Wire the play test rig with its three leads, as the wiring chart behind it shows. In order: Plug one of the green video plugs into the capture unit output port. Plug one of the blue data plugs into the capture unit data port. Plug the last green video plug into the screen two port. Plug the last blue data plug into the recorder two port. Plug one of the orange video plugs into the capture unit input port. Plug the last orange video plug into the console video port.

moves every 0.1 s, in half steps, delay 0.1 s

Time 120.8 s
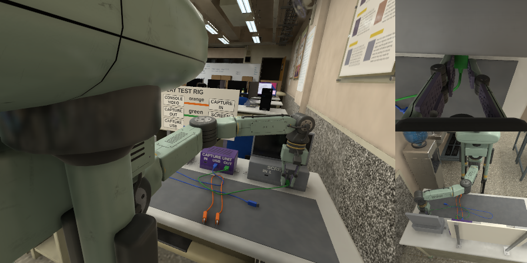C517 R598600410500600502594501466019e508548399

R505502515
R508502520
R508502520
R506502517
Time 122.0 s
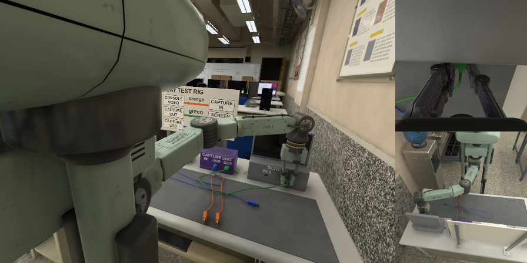C517 R599600412500600502594500466019e509549399

hold
hold
R500500500
hold
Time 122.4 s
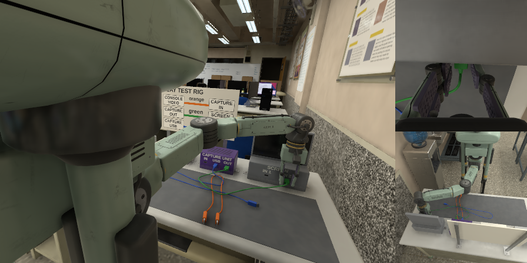C517 R598600412500600502594500466032e509549399

hold
R500498500
R499494497e498490499
R498488495
R496474492
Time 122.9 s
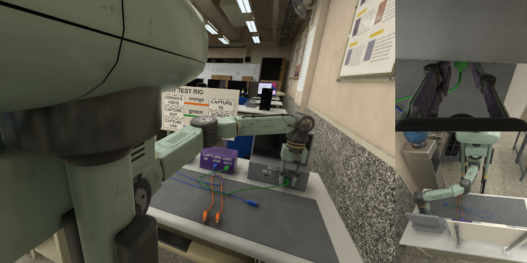C517 R598600411500600502594501466032e509548398

R495464490
R492464488501506496500
R487472489505516491468
R473482486514536486500e434484529
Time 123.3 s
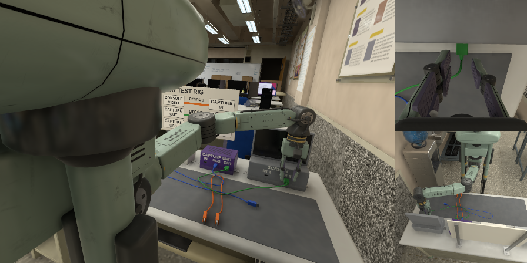C517 R597593409503600503593499462032e507545399

R456490480520556482500e407488538
R440494472522576487500e397496537
R428498465523592496500e397500530
R423500461519598505500e413502521
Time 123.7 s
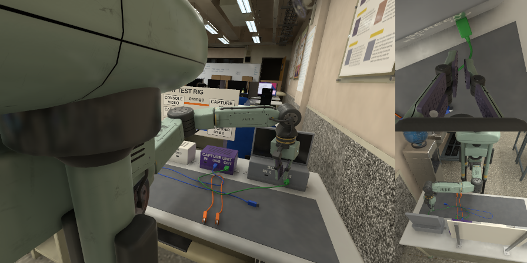C517 R586590404518597514565499424005e489542406

R422502463516598514500e431502513
R420506462508598524500e450502507
R424508463502594530500e466504505
R433510467493582530500e486512503
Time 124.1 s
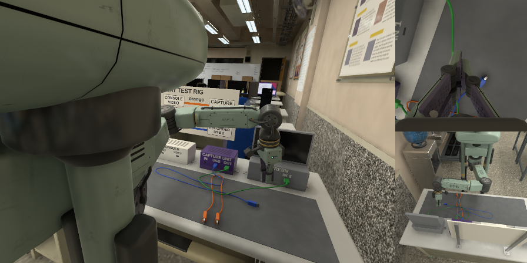C517 R569591396516598511496512401000e473542410

R450512475488562527500e499510502
R469510484488540521500
R484506492493522512500
R495502496
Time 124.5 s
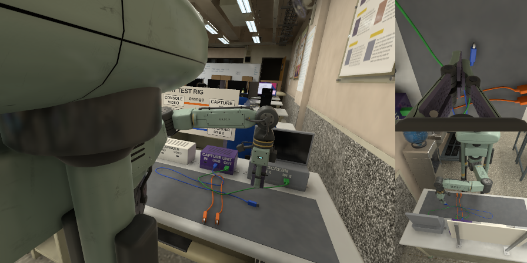C517 R559593391502600501456502410000e471544410

hold
R500500500499500502500
hold
R497504501
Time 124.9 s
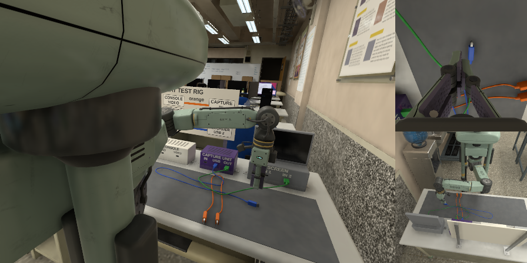C517 R559593391500600500454500411000e471544410

R490524505
R482544508
R486554508
R495552502
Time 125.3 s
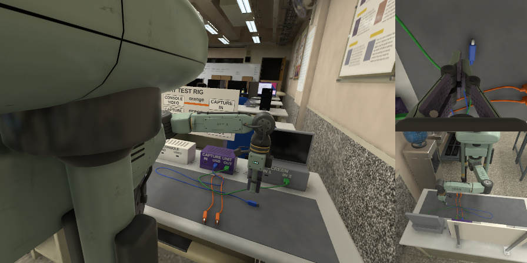C517 R556599392500600500454500411000e469547411

R500538500
R498524499e500506500
R498510495
R495496490
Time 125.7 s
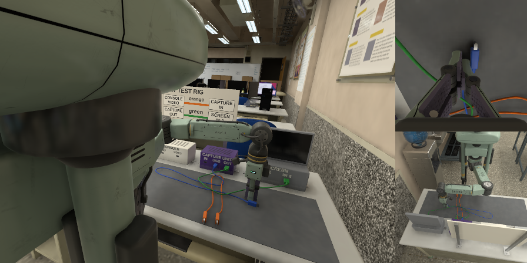C517 R556607392500600500454500411000e468552412

R493490485
R490488481
R492494482
R493498485498500499520
